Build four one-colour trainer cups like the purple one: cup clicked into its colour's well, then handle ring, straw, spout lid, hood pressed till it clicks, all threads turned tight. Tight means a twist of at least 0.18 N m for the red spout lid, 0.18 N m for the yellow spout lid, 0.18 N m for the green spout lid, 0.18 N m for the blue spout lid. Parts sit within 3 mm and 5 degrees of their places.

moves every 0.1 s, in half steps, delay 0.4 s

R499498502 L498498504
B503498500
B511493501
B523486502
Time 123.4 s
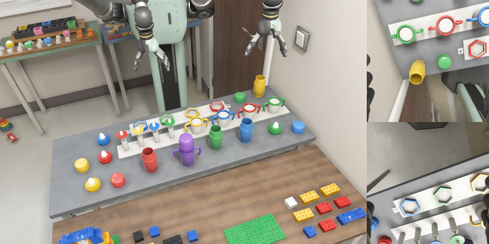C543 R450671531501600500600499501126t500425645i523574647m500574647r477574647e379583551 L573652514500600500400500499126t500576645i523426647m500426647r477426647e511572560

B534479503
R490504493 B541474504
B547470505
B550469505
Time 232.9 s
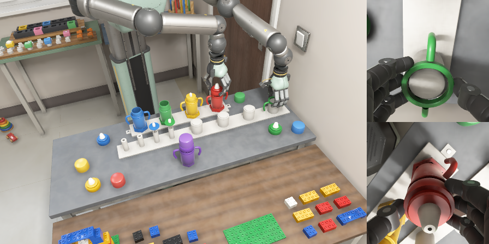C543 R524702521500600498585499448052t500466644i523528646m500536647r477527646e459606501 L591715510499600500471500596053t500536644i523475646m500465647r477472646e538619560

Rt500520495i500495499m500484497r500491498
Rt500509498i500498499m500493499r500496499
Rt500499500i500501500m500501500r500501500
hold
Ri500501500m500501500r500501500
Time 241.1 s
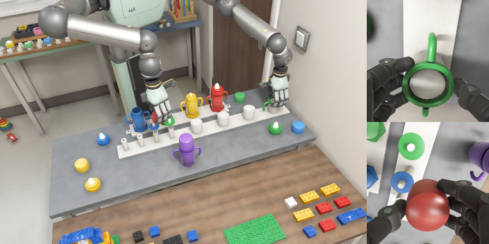C543 R464683462500600500564500423043t500468643i523519645m500529647r477521646e393585464 L591715510500600500471500596053t500537644i523476645m500466646r477473645e538620560

R598498596501488498500
R597498597501488498500
R597498597500488500500
R596498595500488500500e602506578
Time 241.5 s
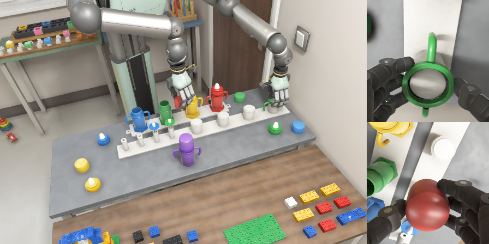C543 R486684483500600500570500429043t500468643i523519645m500529647r477521646e416585469 L591715510500600500471500596053t500537644i523476645m500466646r477473645e538619560

R591498590501488498500e592502584
R581498580499490497500
R559498561499492497500
R535504538
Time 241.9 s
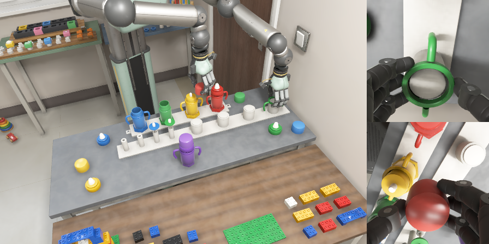C543 R508683505500600500577500436043t500468643i523519645m500529647r477521646e439587481 L591715510499600500471500596053t500537644i523476645m500466646r477473645e538620560

R513514515
R500522504
R497524501
R497518501
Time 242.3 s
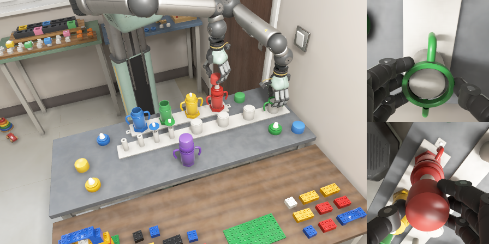C543 R524684521500600500581500441043t500468643i523519645m500529647r477521646e456588498 L591715511499600499471500596053t500536644i523476645m500466646r477473645e538619560

R497508501
hold
hold
hold
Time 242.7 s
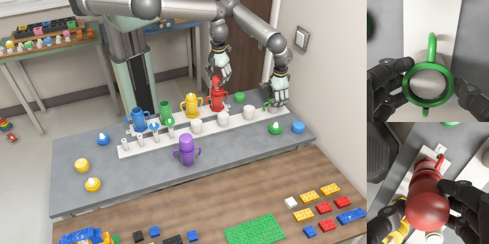C543 R525689522500600500581500441043t500468643i523520645m500529647r477521646e459591501 L591715510499600500471500596053t500536644i523476645m500466646r477473645e538619560

hold
Rt500544479m500465486
R495498497
R493498496
R494498499
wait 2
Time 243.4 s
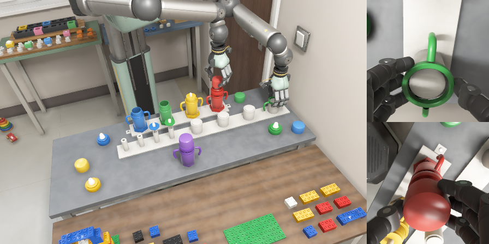C543 R526689522501600500581500441045t500467643i523520645m500530647r477521646e459592501 L591715510499600500471500596053t500536644i523476645m500466646r477473645e538619560

R495502502496500498500
R495508502495500497500
R495514502
R496518500
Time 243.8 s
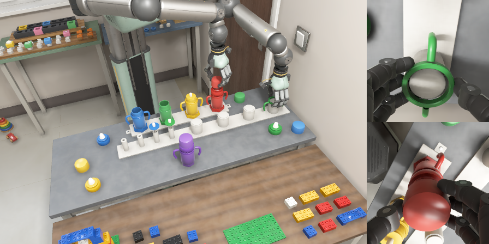C543 R525689521501600500581500441045t500467644i523520645m500530647r477521646e458592500 L591715510499600500471500596053t500536644i523476645m500466646r477473645e538619560

R496520500
R497518501
R497518501
R496518503
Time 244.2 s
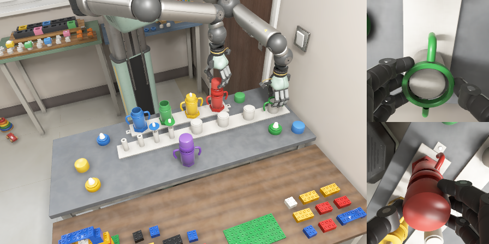C543 R525692521502600498581497441046t500467644i523520645m500530647r477522646e458593500 L591715510499600500471500596053t500536644i523476645m500466646r477473645e538619560

R496524503
R497530501500498500500t500546477m500468489r500475490
R496534500
hold
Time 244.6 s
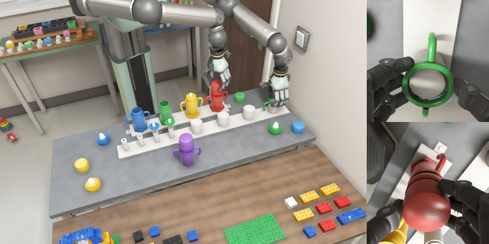C543 R525695521502600498581497441046t500466644i523520645m500530647r477522646e459595501 L591715510500600499471500596053t500536644i523476645m500466646r477473645e538619560

R495526502
R495520502
R495512502e502502505
R495506502
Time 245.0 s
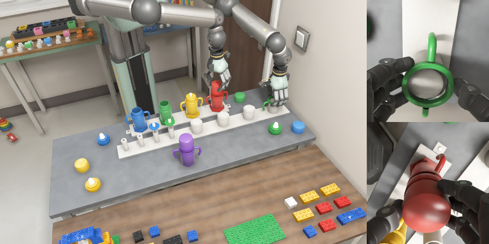C543 R525696521503600497581496442046t500466643i523519645m500530647r477521646e459596501 L591714511500600499471501596053t500536644i523476645m500466646r477473645e538620560

hold
R496506503
hold
hold
